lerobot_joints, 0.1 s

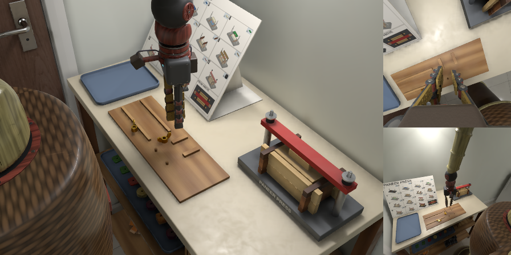R joints -26 19 47 101 -3 13 40, 425 192 109, 1 -1 -100, -19 -98 1, 22. Torso joints 404. Camera 140 -510 732, 32 69 -66, 91 -42 0
{"j1.pos": -26.3, "j2.pos": 19.3, "j3.pos": 46.6, "j4.pos": 100.5, "j5.pos": -2.9, "j6.pos": 13.3, "j7.pos": 40.4, "grip.pos": 17, "t1.pos": 404.2}

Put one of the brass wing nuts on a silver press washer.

{"j1.pos": -30.7, "j2.pos": 21.6, "j3.pos": 46.9, "j4.pos": 99.7, "j5.pos": -0.1, "j6.pos": 11.4, "j7.pos": 42.5, "grip.pos": 17, "t1.pos": 407.4}
